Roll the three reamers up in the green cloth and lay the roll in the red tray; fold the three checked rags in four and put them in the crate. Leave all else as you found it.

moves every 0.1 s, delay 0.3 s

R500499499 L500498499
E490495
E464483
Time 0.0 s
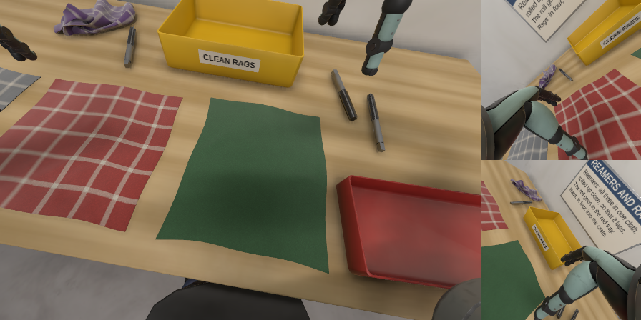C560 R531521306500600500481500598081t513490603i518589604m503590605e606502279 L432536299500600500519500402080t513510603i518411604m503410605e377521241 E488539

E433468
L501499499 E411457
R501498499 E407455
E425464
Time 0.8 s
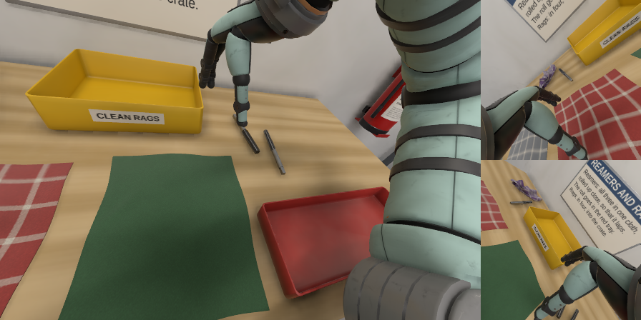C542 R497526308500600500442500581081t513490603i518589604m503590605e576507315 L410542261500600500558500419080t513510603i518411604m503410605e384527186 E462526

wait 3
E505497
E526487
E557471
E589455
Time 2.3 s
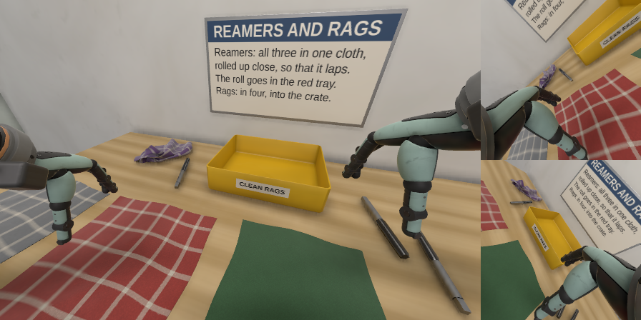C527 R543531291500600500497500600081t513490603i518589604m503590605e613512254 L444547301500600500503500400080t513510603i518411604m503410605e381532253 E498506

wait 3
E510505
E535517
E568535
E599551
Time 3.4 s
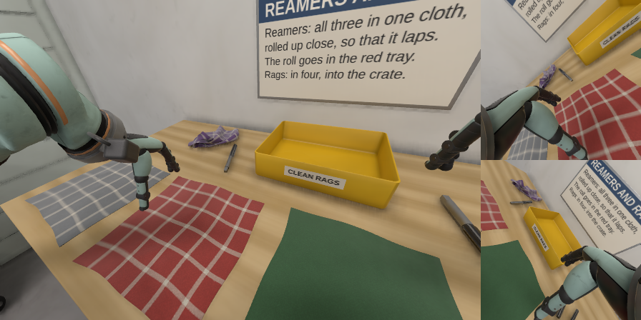C533 R558529280500600500522500598081t513490603i518589604m503590605e616510226 L465545313500600500478500402080t513510603i518411604m503410605e392530282 E514512

hold
hold
hold
hold
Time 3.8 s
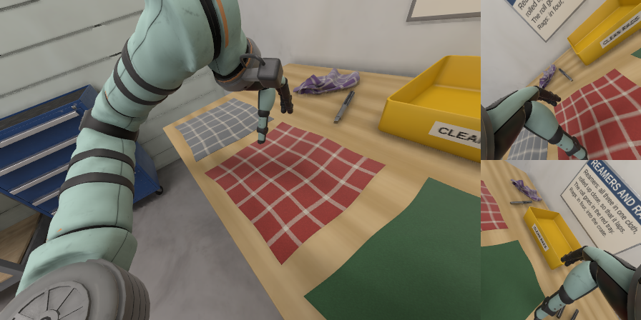C541 R577526251500600500563500578081t513490603i518589604m503590605e606507177 L509542322500600500437500422080t513510603i518411604m503410605e429527327 E541526

hold
hold
hold
B501502497
B503508485
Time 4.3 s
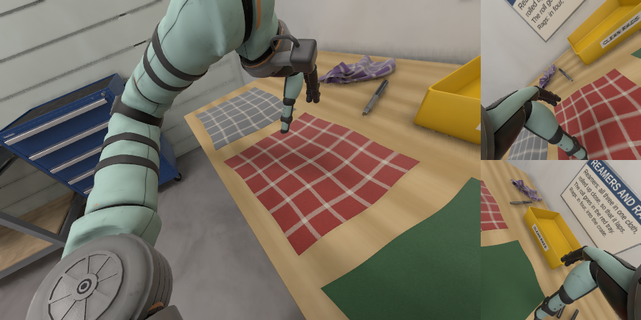C541 R579526247500600500568500574081t513490603i518589604m503590605e602507171 L515541322500600500433500426080t513510603i518411604m503410605e436527332 E545528

B506517468
B509525453
B511531443
B513534437
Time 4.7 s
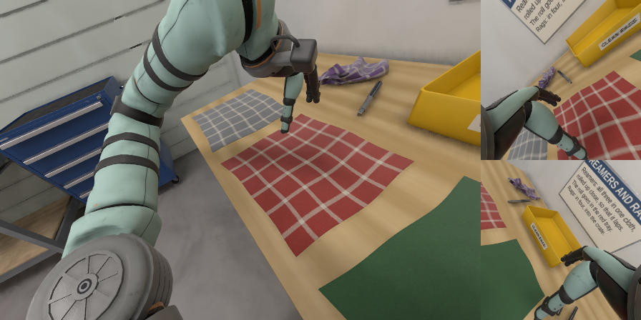C541 R579526247500600500568500574081t513490603i518589604m503590605e603507172 L515541322500600500432500426080t513510603i518411604m503410605e434527331 E545528

B513534437
B512531442
B509526452
B506518466
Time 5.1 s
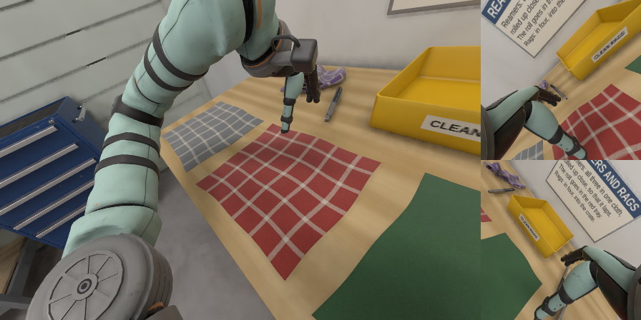C541 R579526247500600500568500574081t513490603i518589604m503590605e603507171 L515542322500600500433500426080t513510603i518411604m503410605e436527332 E545528

B503509482
hold
hold
hold
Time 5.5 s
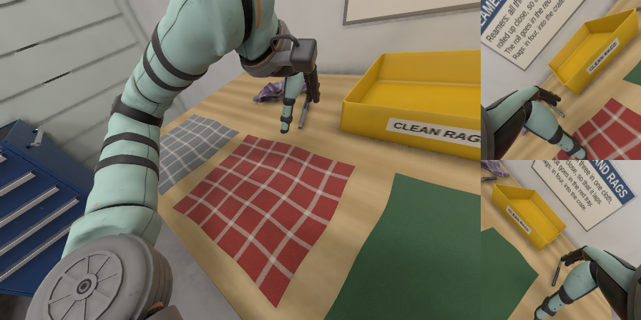C541 R579526246500600500568500574081t513490603i518589604m503590605e603507170 L515542322500600500433500426080t513510603i518411604m503410605e436526331 E545528

hold
hold
E488500
E462500
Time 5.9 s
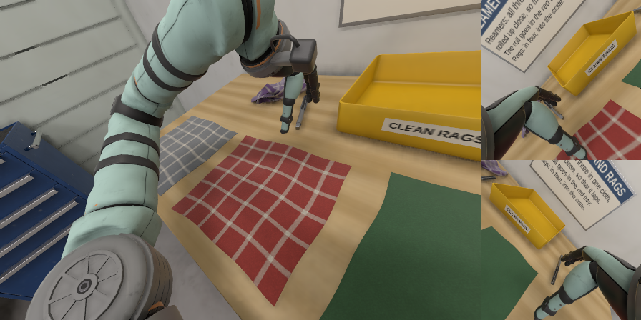C541 R579526247500600500568500574081t513490603i518589604m503590605e602507171 L515541322500600500433500426080t513510603i518411604m503410605e436527332 E545528

E429500
E399500
E381500
E380500
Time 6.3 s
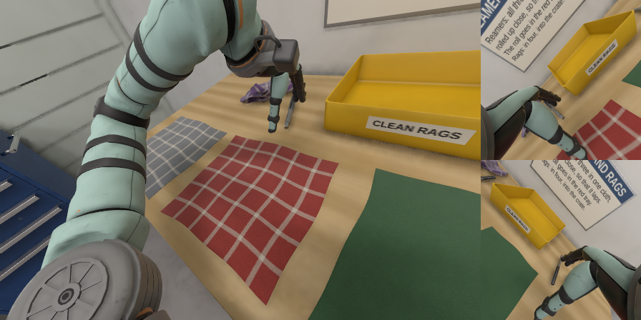C543 R577525254500600500561500579081t513490603i518589604m503590605e607506180 L507541323500600500439500420080t513510603i518411604m503410605e427526325 E540528

E396500
E427500
hold
hold
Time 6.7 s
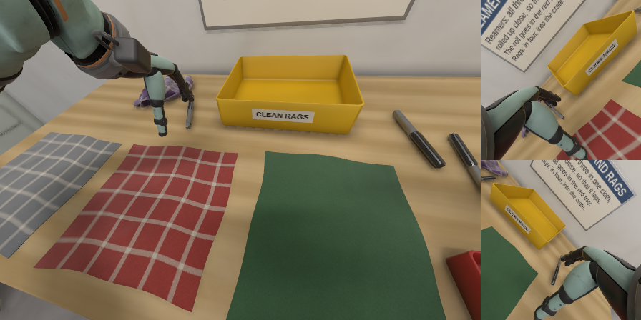C549 R556524286500600500518500598081t513490603i518589604m503590605e617505235 L462539315500600500483500402080t513510603i518411604m503410605e390524281 E511528

hold
hold
hold
hold
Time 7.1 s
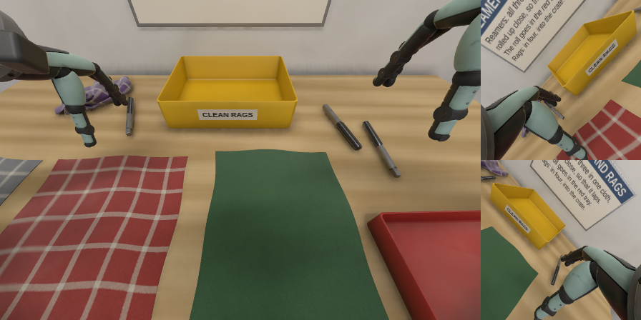C549 R545523295500600500500500600081t513490603i518589604m503590605e613505255 L447539308500600500500500400080t513510603i518411604m503410605e382524261 E500528

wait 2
R499499498499500501500
R496501498498499503500
R493503497497499506500e501503501
R490504496495499509500e502502499
R486504494494499512500e501503500
R483504493492500515500e502505501
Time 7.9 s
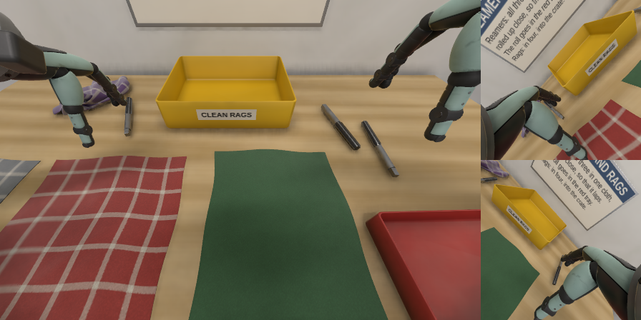C549 R544524295498600498499502600081t513490603i518589604m503590605e613505256 L447539307500600500500500400080t513510603i518411604m503410605e382524261 E500528

R480503491489500518500e503506501
R476501489486501522500e503506500
R473498486483503526500e504507499
R471492485480505529500e505508499
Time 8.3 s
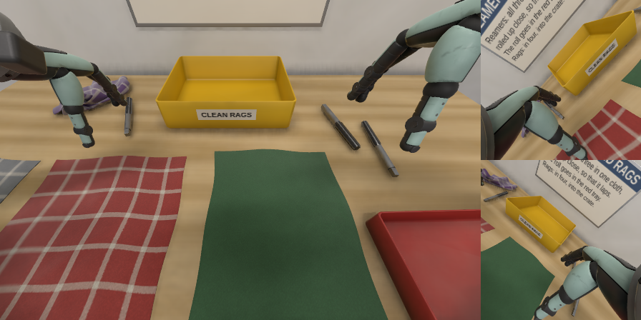C549 R538526293484598490497510600081t513490603i518589604m503590605e614506255 L447539307500600500500500400080t513510603i518411604m503410605e382524261 E500528

R469485485476507532500e505507499
R470477487472510535500e505507498
R473469492467513538500e506510498
R478461499462515540500e506510498
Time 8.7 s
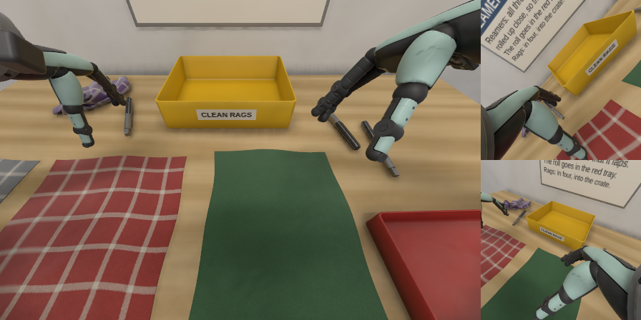C550 R524525286446578467493534594081t513490603i518589604m503590605e616508254 L447539307500600500500500400080t513510603i518411604m503410605e382524261 E500528

R485454509457518542500e506508496
R495451522452521543500e506509496
R508452536448523544500e505511498
R521460550445524544500e506509496
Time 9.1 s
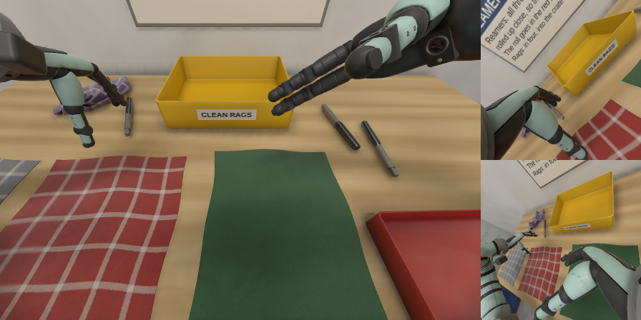C549 R510511283411516457479569569081t513490603i518589604m503590605e618512254 L447539307500600500500500400080t513510603i518411604m503410605e382524261 E500528

R534473560442525545500
R545490567440527545500
R556510569439528545500
R562530564441530545500
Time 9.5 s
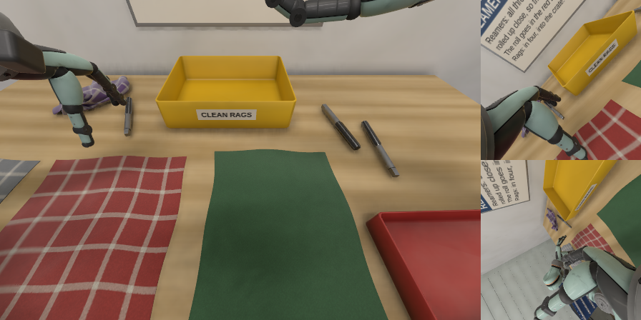C550 R511490296415447499448582526081t513490603i518589604m503590605e621514251 L447539307500600500500500400080t513510603i518411604m503410605e382524261 E500528

R565545553444532542500
R565553539448532537500e503506498
R559555524453531532500e502507501
R551553512457529526500e500504503
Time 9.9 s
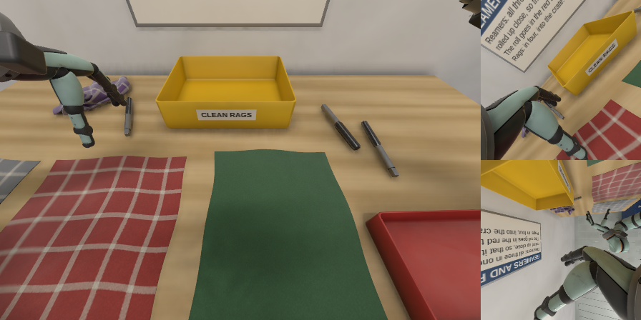C549 R538492333485453587405530499081t513490603i518589604m503590605e623518249 L447539307500600500500500400080t513510603i518411604m503410605e382524261 E500528

R542546502461525521500e498505507
R532538493464519517500e498505507
R522530487466512514500e498504507
R514523482468507512500e497506510
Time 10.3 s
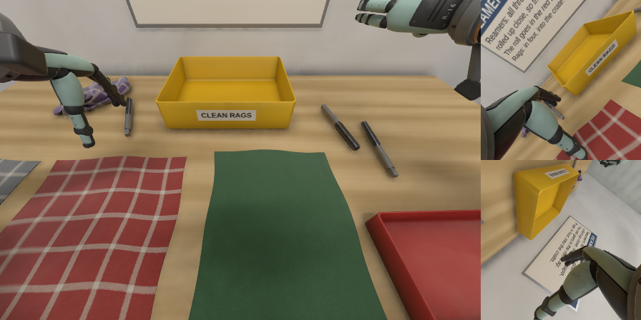C549 R564516345531520593406494532081t513490603i518589604m503590605e624520248 L447539307500600500500500400080t513510603i518411604m503410605e382524261 E500528

R507517479470502511500e497506510
R502512478473499511500e498506508
R499507478476496511500e497507510
R497502477479494511500e498506507
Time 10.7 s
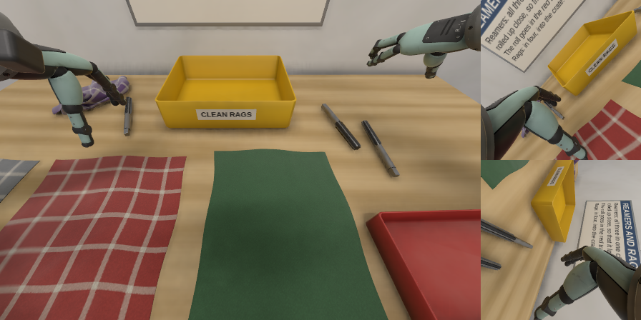C550 R577535340538575554419499558081t513490603i518589604m503590605e624522249 L447539307500600500500500400080t513510603i518411604m503410605e382524261 E500528

R496499478482492510500e498504506
R496496480485492510500e498504506
R497494483487492509500e498505506
R497493485490492508500e497505509
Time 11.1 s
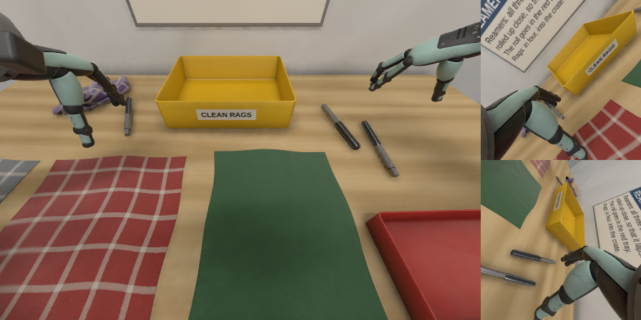C550 R577540329522595524415506552081t513490603i518589604m503590605e624524251 L447539307500600500500500400080t513510603i518411604m503410605e382524261 E500528

R497494488492493507500
R499495490494494505500
R499494492496496503500
R499496495498497502500
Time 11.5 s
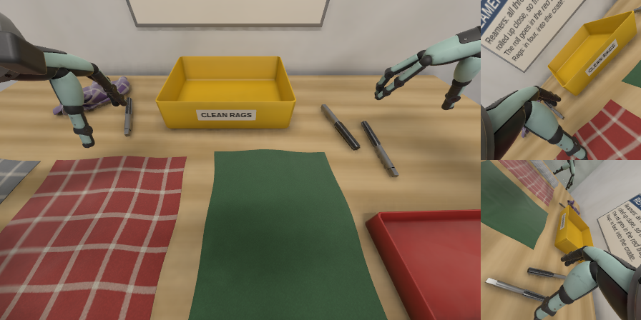C549 R575539321506600507409503540081t513490603i518589604m503590605e623526252 L447539307500600500500500400080t513510603i518411604m503410605e382524261 E500528

R499498497
hold
R500498499
hold
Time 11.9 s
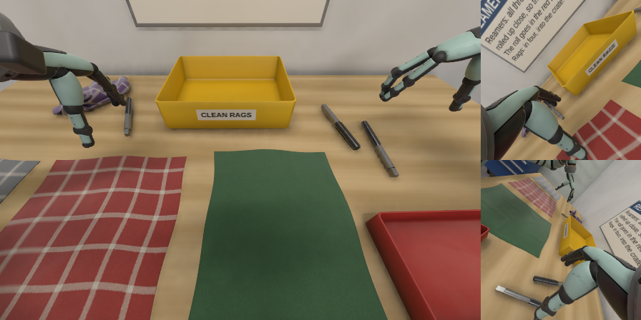C549 R574538318500600500406500534081t513490603i518589604m503590605e623526253 L447539307500600500500500400080t513510603i518411604m503410605e382524261 E500528

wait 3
R500497498
hold
R499498498
hold
hold
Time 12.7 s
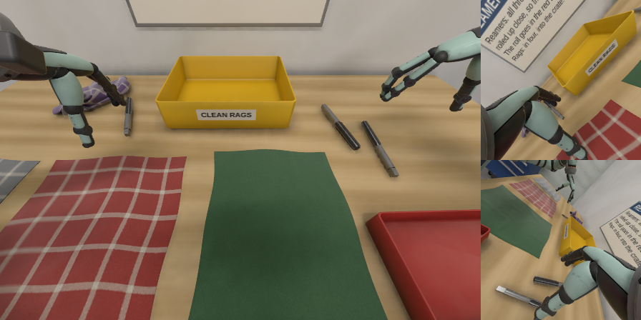C549 R574537317500600500406500533081t513490603i518589604m503590605e623526252 L447539307500600500500500400080t513510603i518411604m503410605e382524261 E500528

R501501500500499500500t500504501i500497501m500496500 L496499505500504500500t500497501i500503501m500504500
R502503502500498500500t500509501i500491501m500490500 L491499512500508500500t500491501i500509501m500510500
R502505503500497500500t500511501i500489501m500488500 L488499517500512500500t500488501i500511501m500512500
R502507504500496500500t500513500i500488500m500488500 L486500520500515500500t500488500i500512500m500512500
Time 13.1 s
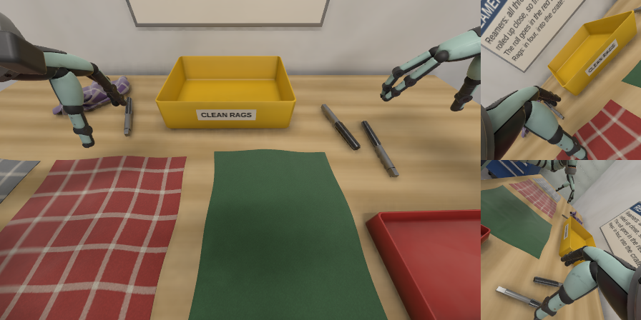C549 R574537317500600500406500533081t513490603i518589604m503590605e623526252 L447539307500600500500500400080t513510603i518411604m503410605e382524261 E500528

R502507504500495500500t500511500i500489500m500488500 L485501522501515500500t500489500i500510500m500512500
R502507503500495500500t500511500i500489500m500488500 L485501522501515500500t500489500i500511500m500512500
R502508503500496500500t500505500i500497500m500498500 L486502521501515500500t500495500i500502500m500502500
R502508503500496500500t500514498i500492499m500496499 L487502520501515500500t500486498i500508499m500504499e507522511
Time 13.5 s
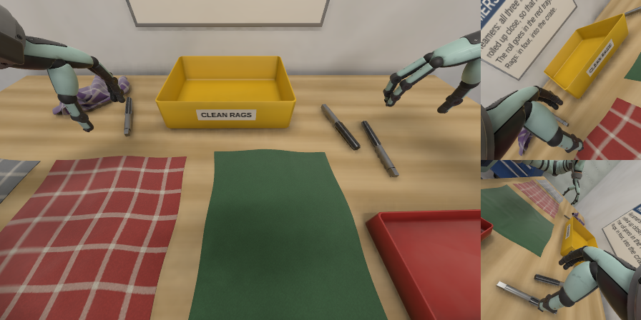C549 R575540319500600500404500529063t513501605i518577606m503577605e623527254 L442539315500600499483499402063t513499605i518423606m503423605e380531261 E500528

R502508503500495500500t500503500i500497500m500497500 L487503520501515500500t500497500i500503500m500502500
R502509502500495500500t500507499i500494499m500495499 L488504520500515501500t500493499i500507499m500505499
R502509502501496500500t500497500i500501500m500499500 L488504520500516501500t500503500i500499500m500501500
R501508502501496500500t500497500 L489504519501516500500t500503500i500499500
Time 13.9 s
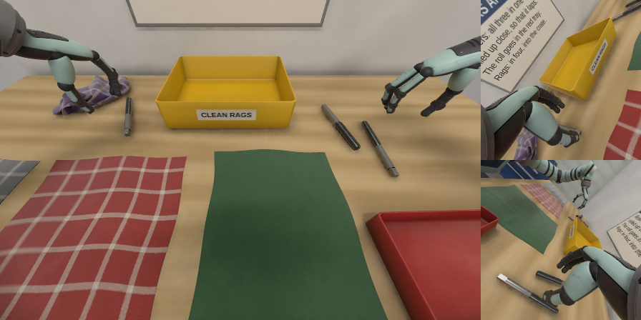C549 R576544321500600500403500523046t513511605i518569606m503569605e622529256 L436541324500600500463500407046t513490605i518431606m503431605e381539263 E500528

R501509501500496500500 L489505518501515500500
R501509501500497500500 L489505519501515500500
R500509501500498500500 L490508519501515501500
R500510500500498500500 L491512518501515501500
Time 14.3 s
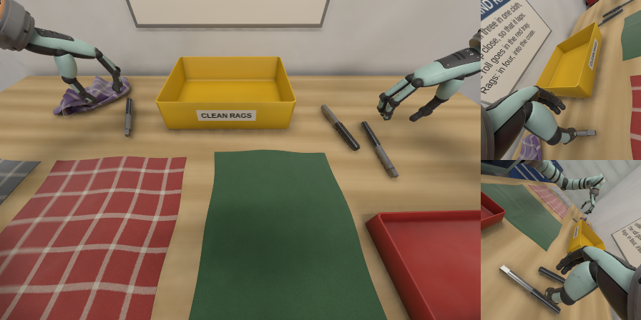C549 R577549323499600500401499515038t513515604i518565605m504565605e622532257 L430544334500600499439500421038t513485604i518435605m504434605e385545268 E500528

R501510500500498500500 L492515517501515500500
R501510501500498500500 L491518517500515500500
R500511501500498500500 L492520517500515501500
R500510500 L493521516501514501500
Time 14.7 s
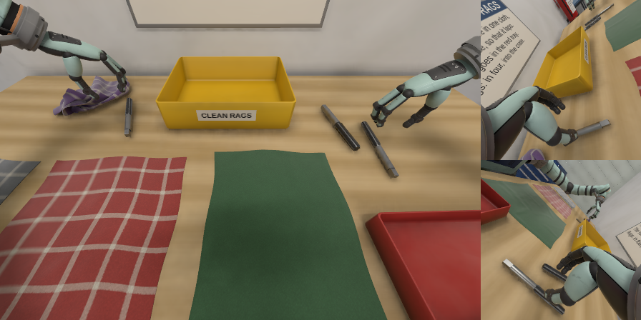C549 R578553323499600500401499512040t513513604i518566605m504566605e622534258 L426547342500600500424500435040t513487604i518435605m504434605e392547274 E500528

R500508499500499499500 L495518512501512501500
R500505498500498499500 L496512507501508501500
L498505502501504501500
R499499499
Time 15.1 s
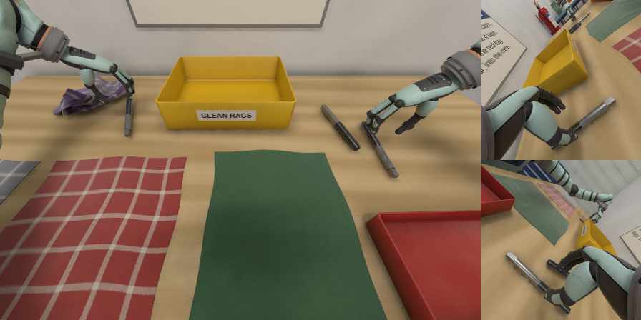C549 R578559324499600500400499509040t513513604i518566605m504566605e622536258 L422558352501600499409500458040t513487604i518435605m504434605e400548280 E500528

hold
hold
hold
hold
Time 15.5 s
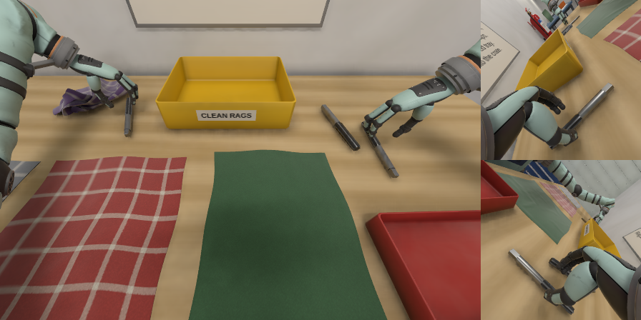C549 R578561324500600499400500507040t513513604i518566605m504566605e622537258 L421561354500600500406500465040t513487604i518435605m504434605e403547282 E500528

hold
L500497497
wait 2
R500502498 L501501497
R500505497 L502504495
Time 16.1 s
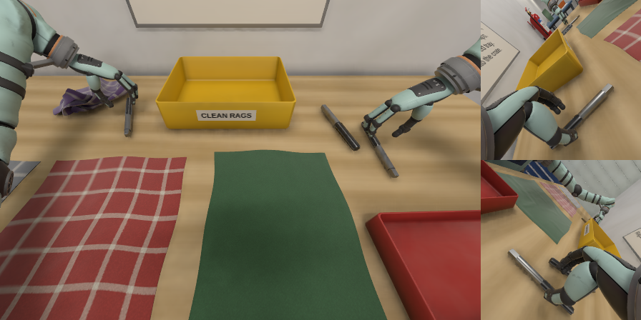C549 R578561324500600499400500507040t513513604i518566605m504566605e622537258 L421561354500600500406500465040t513487604i518435605m504434605e403547282 E500528

R500507497 L502507494500499499500
R500508497 L502508494
R500509498 L501510496500499500500
R500509499 L500510498
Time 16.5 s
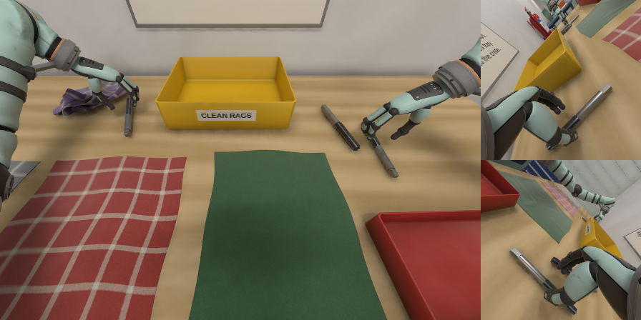C549 R578563324500600499400500507040t513513604i518566605m504566605e622538258 L421562353500600500406500465040t513487604i518435605m504434605e402549282 E500528

R499507499 L500508498
R500505498 L500505498
hold
L500499499
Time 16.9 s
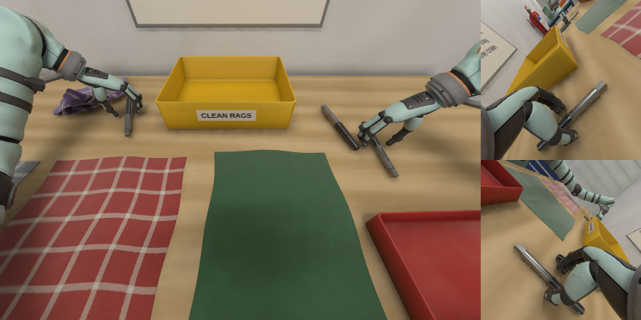C549 R578568323500600499400500507040t513513604i518566605m504566605e623539257 L422567352500600500407500464040t513487604i518435605m504434605e400553280 E500528

R499499499
hold
hold
hold
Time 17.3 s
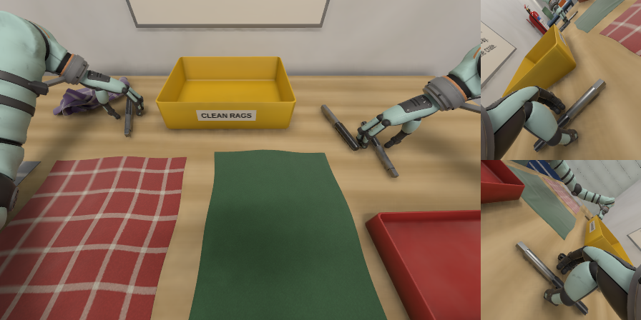C549 R578569323500600500400500507040t513513604i518566605m504566605e623540257 L422569352500600500407500464040t513487604i518435605m504434605e400554280 E500528

Rt500505500i500495500m500496500 Lt500495500i500505500m500504500
hold
Rm500496500 Lm500504500
Rt500504500i500496500m500496500 Lt500496500i500505500m500504500
Ri500496500m500496500 Li500505500m500504500
Rt500503500i500496500m500496500 Lt500497500i500505500m500504500
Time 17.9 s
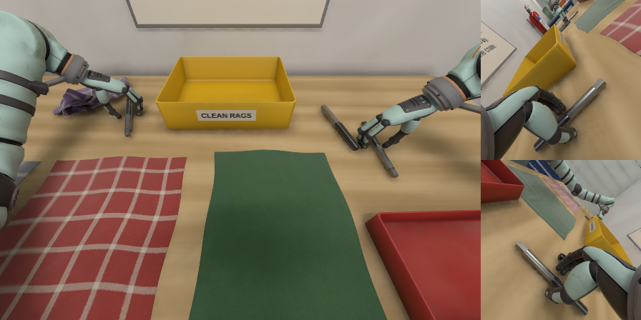C549 R578569323500600499400500507033t513517604i518562605m504562605e623540257 L422569352500600500407500464033t513484604i518438605m504437605e400554280 E500528

Rt500503500i500495500m500496500 Lt500497500i500505500m500504500
Rt500503500i500495500m500496500 Lt500496500i500505500m500504500
Rt500503500i500495500m500496500 L500499498i500505500m500504500
Rt500503500i500495500m500496500 Lt500496500i500506500m500504500
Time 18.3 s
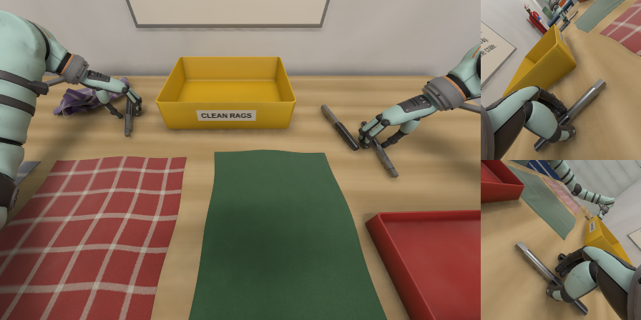C549 R578569323500600499400500507025t513520604i518558605m504558605e623540257 L422569352500600500407500464025t513480604i518443605m504442605e400554280 E500528

Rt500504500i500495500m500496500 Lt500496500i500501499m500504500
Rt500499500i500494500m500496500 Lt500496500i500500499m500504500
Ri500494499m500496500 Lt500497499i500505499m500501500
Ri500493499m500496500 Lt501487496i499512497m500504498
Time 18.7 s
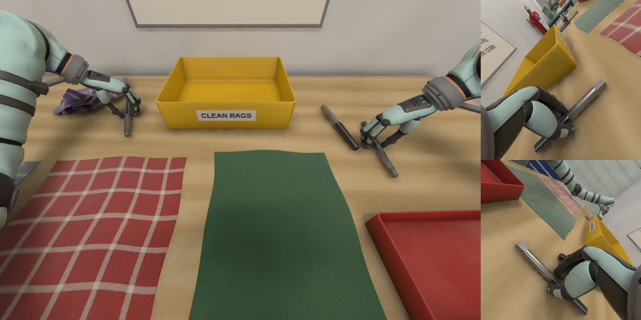C549 R578569323500600499400500507018t513523604i518554606m504553605e623540257 L422569352500600500407500464017t513476604i518447606m504447605e400554280 E500528

Rt500501500i500496500m500501500 Lt502477491i499518493m500508496
Rt501512498i500494498m500498499 Lt503474489i499519492m500509496
Rt502522493i499488494m500495497 Lt503474489i499519492
Rt503529488i499483491m500492496
